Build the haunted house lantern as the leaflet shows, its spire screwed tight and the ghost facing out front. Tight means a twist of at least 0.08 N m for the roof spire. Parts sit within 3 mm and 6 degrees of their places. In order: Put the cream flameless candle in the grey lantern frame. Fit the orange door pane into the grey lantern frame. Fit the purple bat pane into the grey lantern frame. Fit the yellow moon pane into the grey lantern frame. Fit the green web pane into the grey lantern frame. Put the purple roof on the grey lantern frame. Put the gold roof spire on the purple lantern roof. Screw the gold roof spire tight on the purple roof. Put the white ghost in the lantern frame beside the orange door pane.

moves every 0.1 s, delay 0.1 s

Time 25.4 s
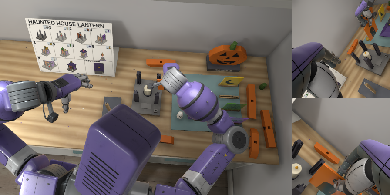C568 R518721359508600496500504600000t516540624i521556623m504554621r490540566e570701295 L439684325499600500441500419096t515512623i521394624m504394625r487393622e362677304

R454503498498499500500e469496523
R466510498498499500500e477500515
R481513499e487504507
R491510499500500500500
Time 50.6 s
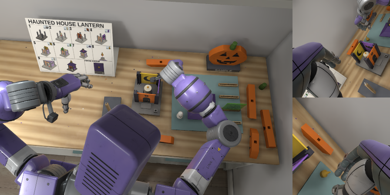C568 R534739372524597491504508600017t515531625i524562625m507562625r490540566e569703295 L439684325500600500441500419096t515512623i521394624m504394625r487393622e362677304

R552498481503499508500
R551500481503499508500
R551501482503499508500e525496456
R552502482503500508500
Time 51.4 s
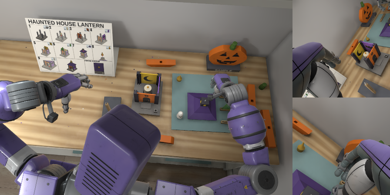C568 R578740357500600502501498600017t515531625i524562625m507563626r490540566e592703259 L439684325500600500441500419096t515512623i521394624m504394625r487393622e362677303

R549512483503499508500
R545515484503500507500
R538517487503500506500
R527519491502499505500
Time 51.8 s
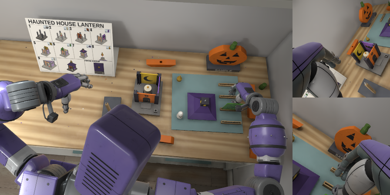C568 R599744350489599506500494600017t515531625i524562625m507563626r490540566e594703250 L439684325500600500441500419096t515512623i521394624m504394625r487393622e362677303

R515518496501499504500
R506512498
hold
hold
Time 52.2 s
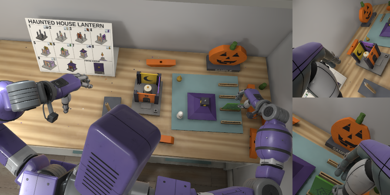C568 R606751348482598508499492600017t515531625i524562625m507563626r490540566e593705250 L439684325500600500441500419096t515512623i521394624m504394625r487393622e362677304

hold
R500509501
R500517501501500500500
R499520501e500503501
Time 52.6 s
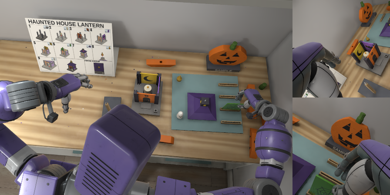C568 R606753347483598508499492600017t515531625i524562625m507563626r490540566e593706250 L439684325500600500441500419096t515512623i521394624m504394625r487393622e362677304

R500517501
R500511501
hold
hold
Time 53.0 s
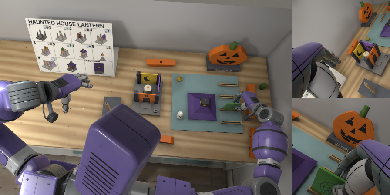C568 R606760348483598509500491600017t515531625i524562625m507563626r490540566e593707250 L439684325500600500441500419096t515512623i521394624m504394625r487393622e362677304

hold
Rt500507499i498495498m499495498
hold
Rt500507499i498495498m499495498
Rt501507499i499496499m499495498
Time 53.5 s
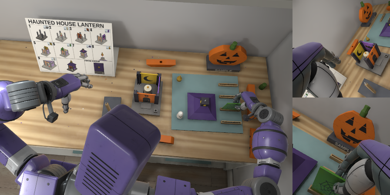C568 R606760348483598509499491600006t515537624i522558624m506558624r490540566e593707251 L439684325500600500441500419096t515512623i521394624m504394625r487393622e362677304

Rt501507498i500496499m499495497
Rt501508498m499495497
Rt501509497i500496499m500495497
Rt501509497m500495497
Ri499495498
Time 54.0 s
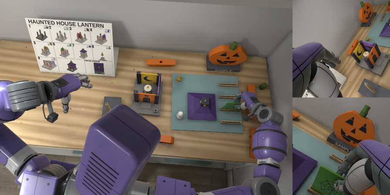C568 R606760348483598509499491600000t516540624i521556623m504555622r490540566e593707251 L439684325500600500441500419096t515512623i521394624m504394625r487393622e362677304

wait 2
R500492499
R500485499
R500482499
R500484499
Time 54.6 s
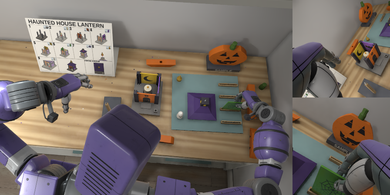C568 R606756348483598509499491600000t516540624i521556623m504554621r490540566e593706250 L439684325500600500441500419096t515512623i521394624m504394625r487393622e362677304

R500490499
R500496500
hold
hold
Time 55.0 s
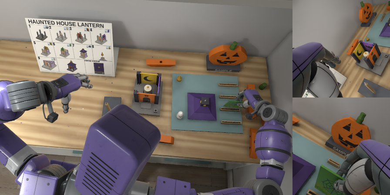C568 R606752348483598509499491600000t516540624i521556623m504554621r490540566e594705249 L439684325500600500441500419096t515512623i521394624m504394625r487393622e362677304

R498488501500504500500 L500490500
R493475501500508500500 L500478500e505488503
R483467503499512501500 L500467500
R472464505499516502500 L500461500
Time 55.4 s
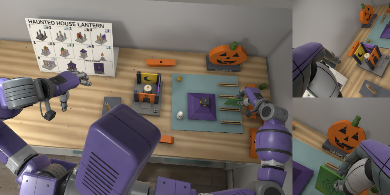C568 R604745348483598510508491599000t516540624i521556623m504554621r490540566e594703248 L439678325500600500441500419096t515512623i521394624m504394625r487393622e363674305

R463467507499517502500 L500462500
R457472508499517502500 L500467500
R452476510500517503500 L500479500
R451480510500518503500 L500492500
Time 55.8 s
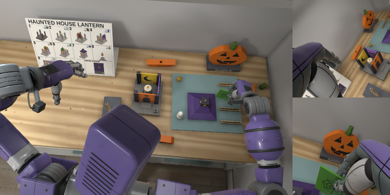C568 R588732351484598512532493594000t516540624i521556623m504554621r490540566e595699247 L439662325500600500441500419096t515512623i521394624m504394625r487393622e370666308

R449483510500518503500
R448485510500518503500e492500535
R449488510500518503500
R450490510500517502500
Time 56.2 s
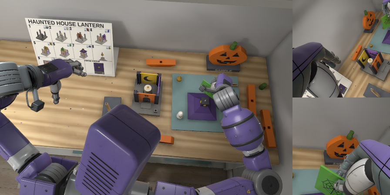C568 R566725355484597517556495582000t516540624i521556623m504554621r490540566e592700258 L439661325500600500441499419096t515512623i521394624m504394625r487393622e371665308

R448492510500517502500
R447493510500517502500
R446494510500518502500
R448495510500517502500e464491549
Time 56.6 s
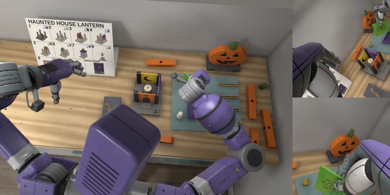C568 R543721360486596522576496565000t516540624i521556623m504554621r490540566e583702279 L439662325499600500441500419096t515512623i521394624m504394625r487393622e371665308

R447497510500517502500e462479545
R447497510501517502500e459472541
R447498510501517502500e455471537
R447499510501518502500e450470533
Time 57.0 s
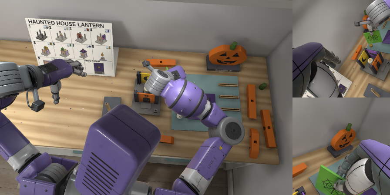C568 R521720364489596526590498544000t516540624i521556623m504554621r490540566e567695299 L439662325499600500441499419096t515512623i521394624m504394625r487393622e371665308

R448501510501518502500e446470528
R449502510502517502500e443474523
R451504509502516502500e443477517
R456507508502514502500e445479512
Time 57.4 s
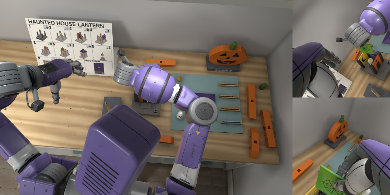C568 R498721368494595530598500519000t516540624i521556623m504554621r490540566e544682311 L439662325499600500441499419096t515512623i521394624m504394625r487393622e371665308

R468509506501511501500e458485506
R480510504501508501500e471494504 L500500500
R491507502e486499502
Re496499500
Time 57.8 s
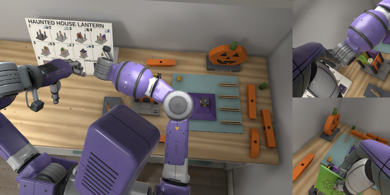C568 R486724371498594533600501503000t516540624i521556623m504554621r490540566e525676314 L439661325500600500441500419096t515512623i521394624m504394625r487393622e371664308

R500500499
hold
R500500500
R499502500501500501500
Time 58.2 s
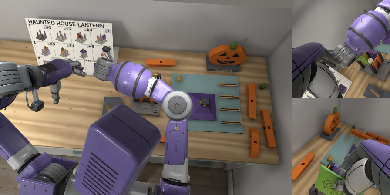C568 R486725371498594533600501503000t516540624i521556623m504554621r490540566e524676314 L439661325500600500441500419096t515512623i521394624m504394625r487393622e371664308

R499505499502499502500e503497499 Le500501500
R499507497e503493498
R500506497e501496499
R500505497e501500500
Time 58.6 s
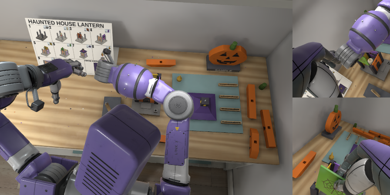C568 R485727370496594535600503504000t516540624i521556623m504554621r490540566e525675314 L439661325500600500441500419096t515512623i521394624m504394625r487393622e371665308

R500506497499500500500e501501500
R500506500498500500500
R500509504496500500500
R501515507494500501500
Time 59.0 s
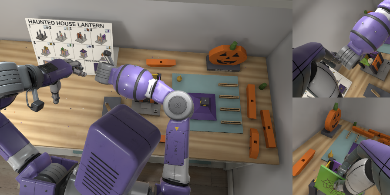C568 R486730369496594533600503504000t516540624i521556623m504554621r490540566e525675314 L439661325500600500441500419096t515512623i521394624m504394625r487393622e371665308

R501522508493500501500
R501531506495500500500e495529505
R500539504498500500500e498541505
R500540502e501537502
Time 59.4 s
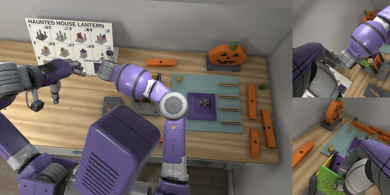C568 R486741372495597524600504504000t516540624i521556623m504554621r490540566e522683316 L439661325500600500441500419096t515512623i521394624m504394625r487393622e371664308

R500536500500500500500e499533501
R500526500
R500518499
R500508500
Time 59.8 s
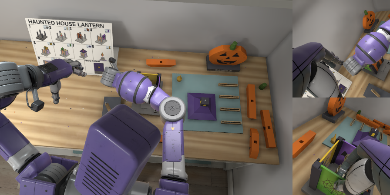C568 R486754372495597524600504504000t516540624i521556623m504554621r490540566e522697316 L439661325500600500441500419096t515512623i521394624m504394625r487393622e371665308

R500503500
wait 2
Rt500504498i500498499m500498499
R500499500t500499500i500499500m500499500
R500497500i500501500m500501500
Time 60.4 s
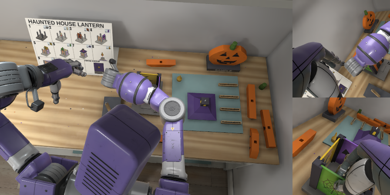C568 R486756372495597524600504504000t516539624i521556623m504554621r490540566e522698316 L439661325500600500441500419096t515512623i521394624m504394625r487393622e371665308

R500494500t500499500i500502500m500502500
R501485500500498500500t500498500i500503500m500503500
R505477499499494500500t500497500i500503500m500503500
R516475496498489500500t500488500i501510501m500511502
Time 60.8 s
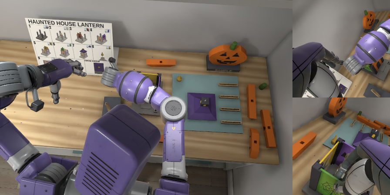C568 R486751372495597524600504506005t516537624i521559623m504556621r490540566e523696316 L439661325500600500441500419096t515512623i521394624m504394625r487393622e371665308

R527478494497485499500t500483501i501517502m501518503
R535485493497482499500t499482501i502518502m501519503
R538491492497481499500i501511501m502511502e547487486
R539495491497481498500i501503500e548487481
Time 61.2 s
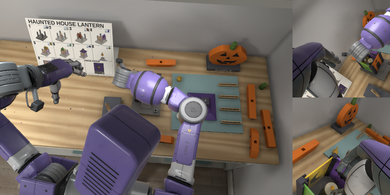C568 R498743369491598519596503529042t515519625i523577625m505576625r490540566e538690313 L439661325500600500441500419096t515512623i521394624m504394625r487393622e371665308

R539496491497481498500
R539498491497482498500m500501500
R539501491497482498500
R540502491497482498500
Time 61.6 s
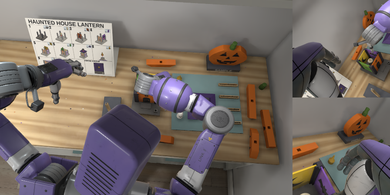C568 R515742365490599512584502554048t515516625i523578625m506578625r490540566e558687305 L439662325500600500441500419096t515512623i521394624m504394625r487393622e370664308

R540502491498481498500
R538503491498482498500e534499467
R539503491498482497500e531497465
R538504492498482497500
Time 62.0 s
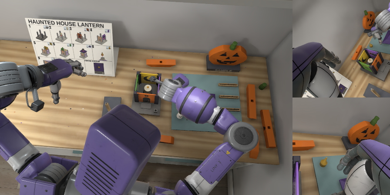C568 R532743361491599506566502575048t515516625i523578625m506579625r490540566e575687291 L439662325500600500441500419096t515512623i521394624m504394625r487393622e371665308

R538505492499481498500
R538509490499481498500
R538508491499482497500
R538509491499482496500
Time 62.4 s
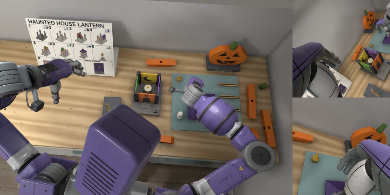C568 R548746358493600502542501591048t515516625i523578625m506579625r490540566e586688275 L439662325500600500441500419096t515512623i521394624m504394625r487393622e370664308

R537509492500482497500
R536512491500482497500
R532514492500483497500
R523514495500487498500e504501487
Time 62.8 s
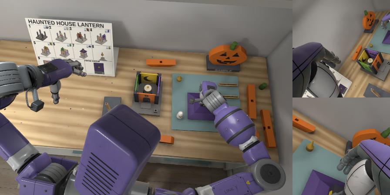C568 R564750354498600500517500599048t515516625i523578625m506579625r490540566e591691262 L439661325500600500441500419096t515512623i521394624m504394625r487393622e370664308

R513513497500491499500
R505507499500495499500
hold
R500500500
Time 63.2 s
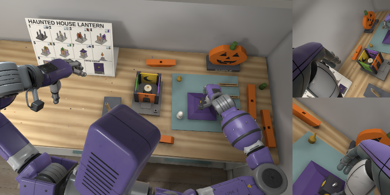C568 R569755353500600500505500600048t515516625i523578625m506579625r490540566e593692259 L439661325500600500441500419096t515512623i521394624m504394625r487393622e371664308

hold
R500502500
R500510500
R500520500
R500523500
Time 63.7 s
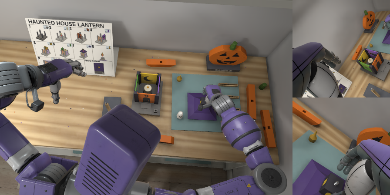C568 R570757353500600500505500600048t515516625i523578625m506579625r490540566e593692259 L439661325500600500441500419096t515512623i521394624m504394625r487393622e371664308

R500521500
R500513500
hold
hold
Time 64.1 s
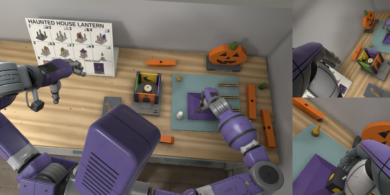C568 R570765353500600500505500600048t515516625i523578625m506579625r490540566e592695260 L439661325500600500441500419096t515512623i521394624m504394625r487393622e371664308

hold
Rt500506500i500495500m500495500
Ri500490500m500489500
Rt500506499i500495500m500495500
Rt500506500i500495500m500495500
Rt500504499i500498499m500498499
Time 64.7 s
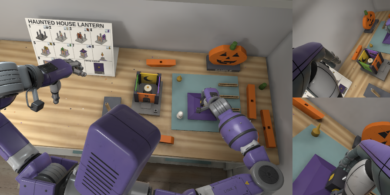C568 R569765353500600500505500600035t515521625i523571625m506571625r490540566e592695260 L439661325500600500441500419096t515512623i521394624m504394625r487393622e371664308

Rt501512497i500494498m500494498r500501498
Rt502519495i499491498m500491497r500500497
Rt502521494i499490498m500491497r500500497
Ri499489498m500490497r500500497
Rr500500497
R500496500m499489497r500500497
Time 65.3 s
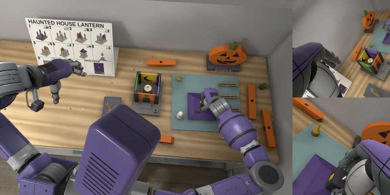C568 R570765353500600500505500600031t515524624i524570625m507570625r490540562e592695260 L439661325500600500441500419096t515512623i521394624m504394625r487393622e371664308

R500489500r500501497
R500483500
R500481500t502521494r500501497
R499485500
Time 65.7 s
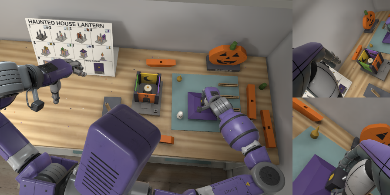C568 R570761353500600500505500600031t515524624i524569625m506569625r490541559e592694259 L439661325500600500441500419096t515512623i521394624m504394625r487393622e371664308

hold
Rm500490496r500501499
hold
hold
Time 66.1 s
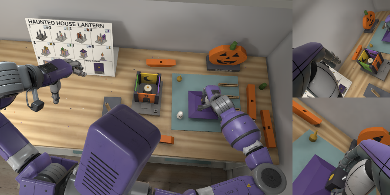C568 R569757353500600500505500600031t515524624i524569625m506569625r490542556e593693259 L439661325500600500441500419096t515512623i521394624m504394625r487393622e371664308

R498487501
R493475502
R483465505500501500500e498487507
R474463507500501500500e496484512
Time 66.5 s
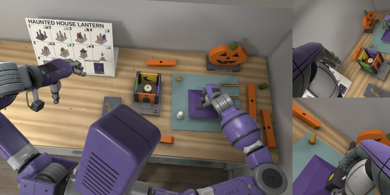C568 R568752353500600500505500600031t515524624i524569625m506569625r490543556e593692259 L439661325500600500441500419096t515512623i521394624m504394625r487393622e371664308

R464463510e493485519
R459466511500501500500e491485524
R457472512500501500500e488486528
R455475513e485486530
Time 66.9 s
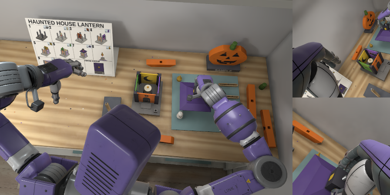C568 R554737357500600500506500600031t515524624i524569625m506569625r490543556e590685266 L439662325500600500441500419096t515512623i521394624m504394625r487393622e371665308

R452477513500501500500e482486532
R451481513500501500500e478486534
R452485513e476488533
R450487514501501500500e472488534
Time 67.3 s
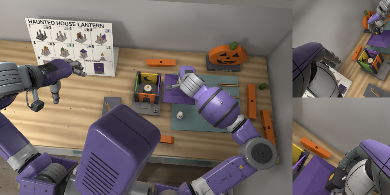C568 R534728362500600500508500600031t515524624i524569625m506569625r490543556e582680280 L439661325500600500441500419096t515512623i521394624m504394625r487393622e371665308

R450491514e469488533
R449495514e467492532
R454502512e467496529
R461509510501501500500
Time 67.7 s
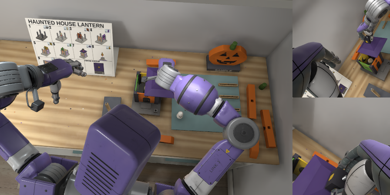C568 R512724368500600501509499600031t515524624i524569625m506569625r490543556e569675294 L439662325499600500441499419096t515512623i521394624m504394625r487393622e371664308

R475514507
R485516504
R495510501
R499503500
